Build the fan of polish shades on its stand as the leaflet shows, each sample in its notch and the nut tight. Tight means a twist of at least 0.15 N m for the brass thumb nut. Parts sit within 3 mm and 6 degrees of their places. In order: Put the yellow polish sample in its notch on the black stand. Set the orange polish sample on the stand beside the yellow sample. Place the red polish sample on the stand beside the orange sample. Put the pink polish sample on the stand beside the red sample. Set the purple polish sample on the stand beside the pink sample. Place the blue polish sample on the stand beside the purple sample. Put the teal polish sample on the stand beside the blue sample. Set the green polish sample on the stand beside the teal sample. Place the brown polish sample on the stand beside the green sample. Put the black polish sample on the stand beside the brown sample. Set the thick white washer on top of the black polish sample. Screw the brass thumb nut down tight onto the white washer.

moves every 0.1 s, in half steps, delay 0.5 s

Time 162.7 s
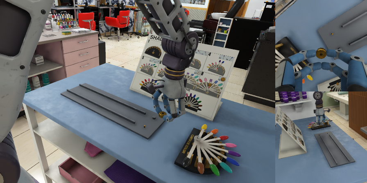C528 R538585373500600501440499580021t518482631i518519631m482506630r482494630e479463328

R536504475499436498500
R529508481499450498500
R518514487500466500500
R509516492500482500500
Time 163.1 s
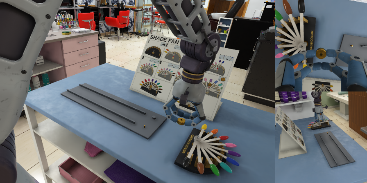C528 R549584366500600500403500526020t518482631i518519631m482506630r482495630e485465326

R503512497i500492497m500494497r500506497
R502506499499498498500t500505498i500493497m500495498r500505498
hold
R500498500500500500500
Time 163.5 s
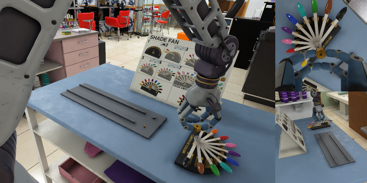C528 R556585361500600500401500484020t518482631i518519631m482506630r482495630e489467325

Rm500495497r500505497
R500500500
R500504500
R500506500
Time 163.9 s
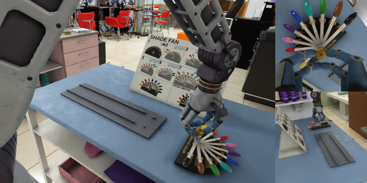C528 R557587360500600500402500478021t518482631i518519631m482506630r482494630e490467325

R500506500
R500506500
hold
R500504500
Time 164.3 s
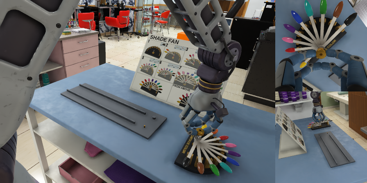C528 R557587360500600500402500478021t518482631i518519631m482506630r482494630e490468325

R500504500
R500506500
R500506500
R500508500
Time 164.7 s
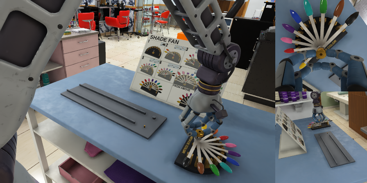C528 R557589360500600500402500478021t518482631i518519631m482506630r482494630e490468326

R500506500
R500504500
hold
hold
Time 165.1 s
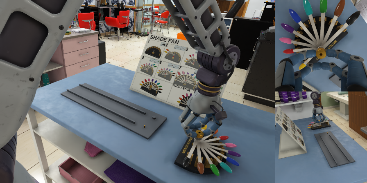C528 R557590360500600500402500478021t518482631i518519631m482506630r482494630e491468326

R508500501500550500500t500507496i500490495m500492495r500508495
R516500500500598500500i500489495
R519500497500620500500t500508496i500488494m500491495r500509494
R518500493500622500500t500508496i500487494m500490494r500510494
R517500489500624500500i500486493m500489493r500511493
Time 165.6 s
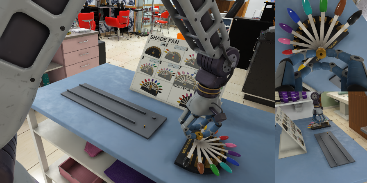C528 R557591360500600500402500478021t518482631i518519631m482506630r482494630e491469326

R513500487500624500500
R510500484500622500500
R506500482500622500500
R503500482500622500500
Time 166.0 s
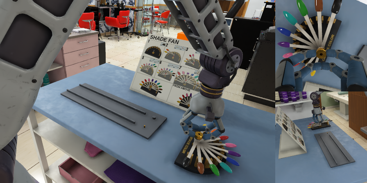C528 R560591360500600500410500543020t518483631i518519631m482506630r482495630e493470326

R499500483500624500500
R494500484500624500500
R490500485500622500500
R487500487500622500500
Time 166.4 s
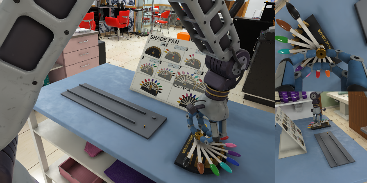C528 R562591357500600500476500597020t518483631i518519631m482506629r482495630e494470325

R487500490500624500500
R485500494500624500500
R483500498500622500500
R481500503500622500500t500510495i500488494
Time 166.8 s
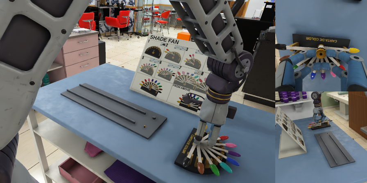C528 R562591353500600500561500580020t518482631i518518630m482506629r482495630e493469323

R484500506500624500500
R485500510500624500500
R487500513500624500500
R492500515500624500500
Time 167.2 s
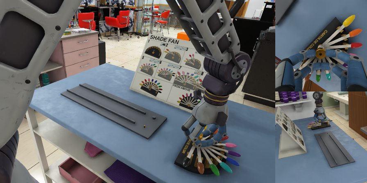C528 R558591351500600500600500504020t518482631i518517630m482506629r482495630e491467322

R494500518500622500500
R500500518500622500500
R503500519500624500500
R507500518500624500500
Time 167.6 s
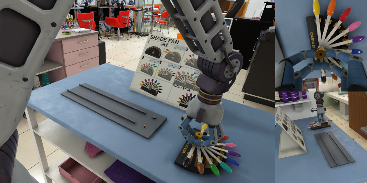C528 R555591353500600500566500425020t518482631i518518630m482506629r482495630e489466323

R510500515500614500500
R508500509500574500500
hold
hold
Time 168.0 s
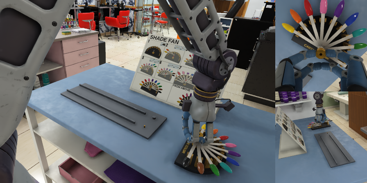C528 R554591356500600500484500401020t518482631i518518630m482506629r482495630e489467324

R500500500500500500500
hold
hold
Rt500507496i500490495m500492495r500508495
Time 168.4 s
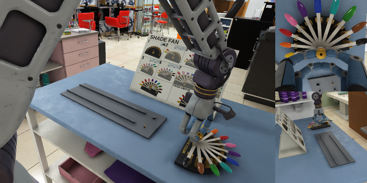C528 R555591359500600500427500432020t518483631i518518631m482506629r482495630e490468326

Rt500502499i500496499m500497499r500503499
Rt500499500i500500501m500500501r500500501
Ri500501500m500501500r500499500
Rt500499500
Ri500501499m500501499r500499499
Rt500497499i500502499m500503499r500497499
Rt500494500i500506500m500508500r500492500
Rt500492501i500509500m500514501r500486501
Rt500496500i500506500m500513501r500487500
Rt500501500i500502500r500491500
Ri500498500
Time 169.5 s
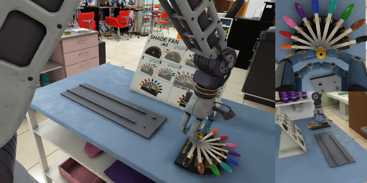C528 R555591359500600500426500432024t518481631i518521631m482508630r482493630e490468326

Ri500497500r500498500
Rt500501500i500497500
R499500498500492500500i500497500
R495500494500452500500
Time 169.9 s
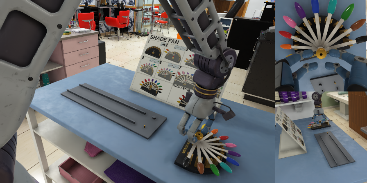C528 R555591359500600500426500432038t518474631i518528631m482520631r482480630e490468326

R493500488500406500500
R494500484500382500500
R496502483500378500500
R500500482500378500500
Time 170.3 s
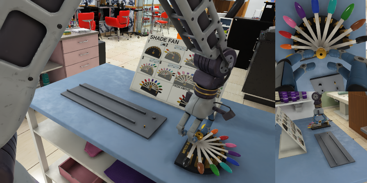C528 R555591359500600500427500432033t518476631i518525631m482523631r482477630e490468326

R503500482500378500500
R507500484500376500500
R511500485500376500500
R515500487500378500500
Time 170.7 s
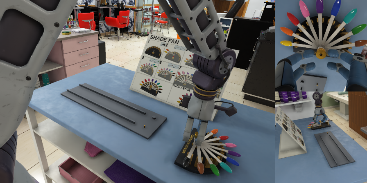C528 R554591356500600500484500401031t518476631i518524631m482523631r482477630e489467324

R516500492500378500500
R517500496500376500500
R518500500500376500500
R518500503500378500500
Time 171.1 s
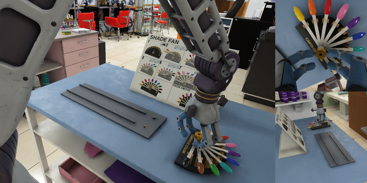C528 R555591353500600500567500425031t518476631i518523631m482523631r482477630e489467322

R516500507500378500500
R515500511500378500500
R513500515500376500500
R508500516500376500500
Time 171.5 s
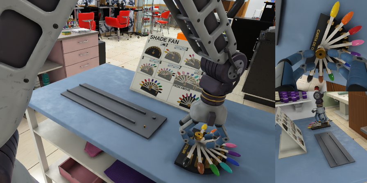C528 R558591351500600500600500504031t518476631i518523631m482523631r482477630e492468322

R504500517500378500500
R501500517500378500500
R497500518500378500500
R491500518500376500500
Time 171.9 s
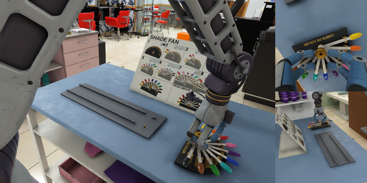C528 R562591353500600500560500580031t518476631i518523631m482523631r482477630e494469323

R490500516500376500500
R486500512500378500500
R484500508500378500500
R481500505502378499500
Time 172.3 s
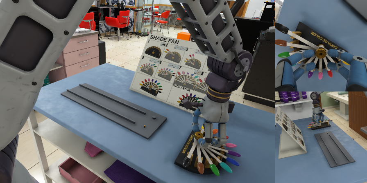C528 R563591357500600500476500597031t518476631i518523631m482523631r482477630e495470325

R484500503500386500500
R490500501500426500500
hold
R499500498
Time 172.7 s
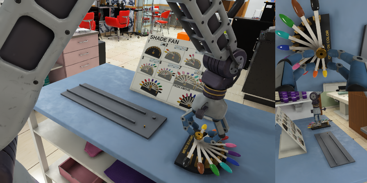C528 R560591360500600500410500543031t518476631i518523631m482523631r482477630e493470326

R500500500500500500500
hold
Rt500502500i500498500m500498500r500501500
Rt500505500i500495500m500495500r500505500
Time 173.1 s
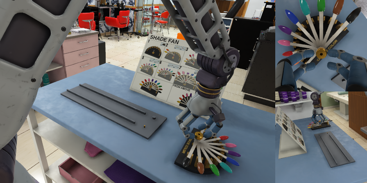C528 R557591360500600500402500478031t518476631i518523631m482523631r482477630e492469326

Ri500495500
Rt500504500i500495500m500495500r500505500
Rt500503500i500500499m500496500r500504500
Rt500499499i500497498m500498499r500502499
R500500500t500502497i500492496m500495497r500505497
Rt500505496i500487494m500491495r500509495
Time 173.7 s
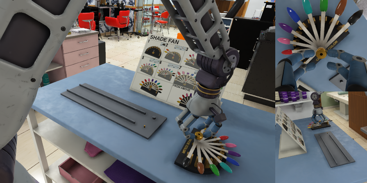C528 R557591360500600500402500478025t518480631i518521631m482520631r482479630e492469326

R502500499500508500500t500506496i500487494m500490495r500510495
R508498501500548500500t500508497i500486495m500491497r500509497
R516498500500594500500t500509497
R520498496500618500500
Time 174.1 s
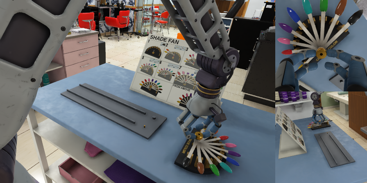C528 R557591360500600500402500478022t518481630i518520630m482516630r482484629e491469326

R519500492500622500500t500507497i500488494m500499500r500501500
R515500490500622500500t500504497i500490495m500502501r500498501
R513500487500622500500t500503498i500492496m500504502r500496502
R509500482500624500500t500502499i500494498m500505503r500495503
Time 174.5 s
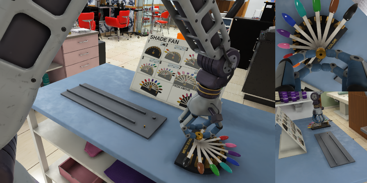C528 R559591360500600500401500512020t518482630i518518631m482506626r482493626e492469326

R507500481500624500500t500502499i500495498r500495502
R502500480500622500500i500496499m500504502r500496502
R497502481500622500500t500501500
R493500482500622500500r500498501
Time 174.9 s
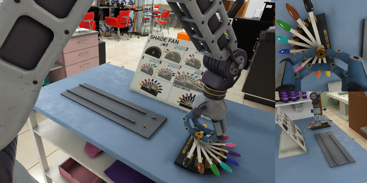C528 R562591358500600500446500584020t518482630i518518631m482508627r482492627e494470326

R490500485500624500500t500502499i500495498r500499500
R487502487500624500500t500504498i500493497m500498499r500502499
R484502490500622500500t500505498i500492496m500496498r500504498
R482500494500622500500t500506497i500491495m500495497r500505497
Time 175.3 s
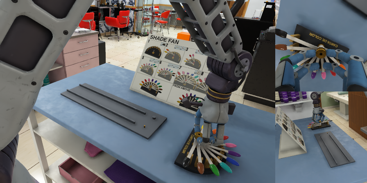C528 R562591354500600500531500595021t518481631i518519631m482513630r482487629e494470324

R480500498500622500500t500507497i500491496m500496498r500505498
R481500503500624500500t500506498r500503499
R482500507500624500500t500505498r500501500
R486500512500622500500i500493497m500501501r500498501
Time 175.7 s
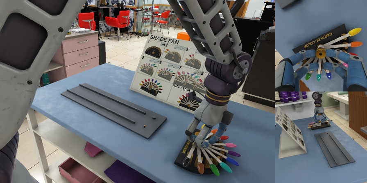C528 R560591352500600500593500536020t518481631i518518631m482512629r482488629e492468322

R489500515500622500500t500503499i500494498m500503502r500497502
R491500518500624500500i500495498m500504502r500496502
R494500518500624500500t500502499i500496499m500504502r500496502
R500502518500622500500i500497498m500503501
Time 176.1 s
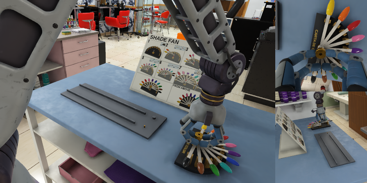C528 R556591352500600500587500450020t518481631i518518631m482508627r482492627e490467322

R503502519500622500500i500497499m500503501r500497501
R507500518500624500500m500501500r500499500
R510500515500616500500t500504499i500494498m500499499r500501499
R508502509500574500500t500505498i500491496m500496498r500504498
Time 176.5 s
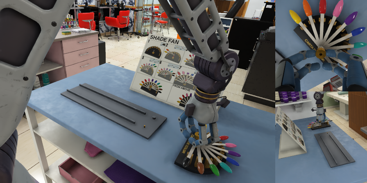C528 R554591355500600500516500401021t518481631i518518631m482511629r482488629e489467324

R503500503500528500500t500506498i500490496m500495498r500505498
R500500500m500496498
Rt500505498m500498499
Rt500503498i500493497r500501500
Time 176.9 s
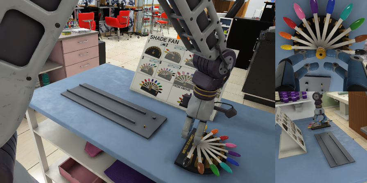C528 R555591359500600500435500424021t518481631i518519631m482513630r482486629e490468325

Rt500501499i500498499m500501500r500499500
Rt500499500i500501500m500501501
Rm500502501r500498500
Rt500499500i500501500r500498500
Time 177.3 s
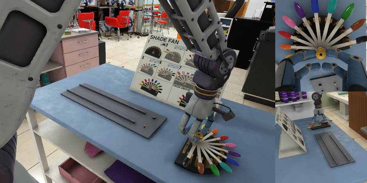C528 R555591359500600500427500432021t518481631i518518631m482509627r482491628e490468326

Rt500499500i500501500m500503500r500498500
Rt500497500i500503500m500504500r500496500
Rt500494500i500506499m500509501r500491501
Rt500496500i500504499m500510502r500490502
Rt500499500i500502500
Ri500499500m500505502r500495502
Rm500503501
R500500500500492500500
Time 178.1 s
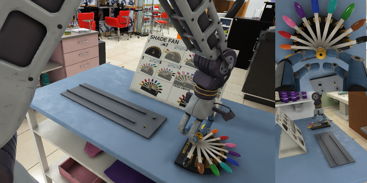C528 R555591359500600500427500432027t518478631i518521631m482513628r482487628e490468326

R496500495500452500500
R493500488500406500500
R493500482500382500500
R496500483500378500500
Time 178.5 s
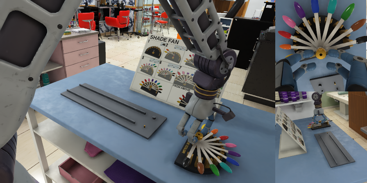C528 R555591359500600500427500432032t518476631i518524631m482522630r482478630e490468326

R500500482500378500500
R503500482500378500500
R507500484500378500500
R511500485500376500500
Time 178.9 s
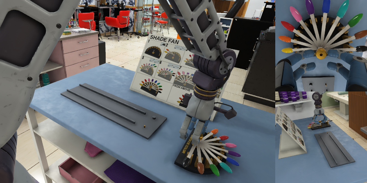C528 R554591357500600500463500407031t518476631i518523631m482523631r482477630e489467325

R517500489500376500500
R516500492500378500500
R517500496500378500500
R518500500500378500500
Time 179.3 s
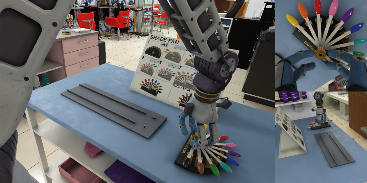C528 R554591354500600500548500412031t518476631i518523631m482523631r482477630e489467323

R518500503500376500500
R516500507500376500500
R515500511500378500500
R513500515500378500500
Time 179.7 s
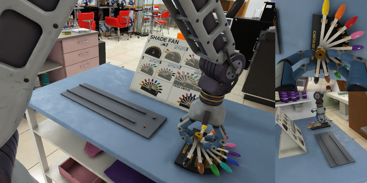C528 R557591351500600500598500482031t518476631i518523631m482523631r482477630e491467322

R508500516500378500500
R504502517500378500500
R500500518500376500500
R497500518500376500500
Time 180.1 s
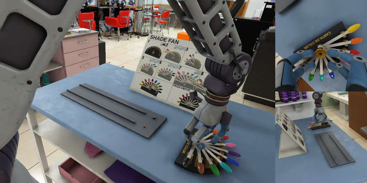C528 R561591352500600500576500565031t518476631i518523631m482523631r482477630e494469323

R493500516500378500500
R489500515500378500500
R486500512500378500500
R484500508500378500500
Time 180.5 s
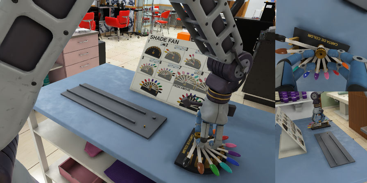C528 R563591356500600500498500600031t518476631i518523631m482523631r482477630e495470325

R481500505500376500500
R483498504500384500500
R490500501500426500500
hold
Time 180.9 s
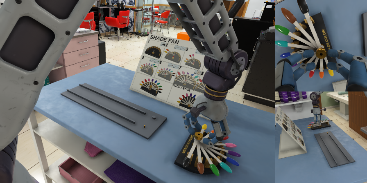C528 R561591359500600500421500562031t518476631i518523631m482523631r482477630e494470326

hold
hold
R500500500500500500500t500503500i500498500m500498500r500502500
Rt500506500i500495500m500495500r500505500
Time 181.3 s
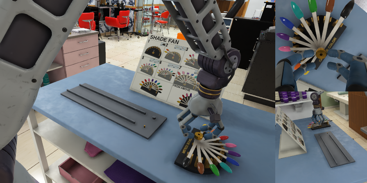C528 R557591360500600500401500483031t518476631i518523631m482523631r482477630e492469327

Ri500495500
Rt500504500i500495500m500495500r500505500
Rt500498500i500499500m500499500r500501500
Rt500501498i500495497m500496498r500504498
Rt500504496i500490494m500492495r500508495
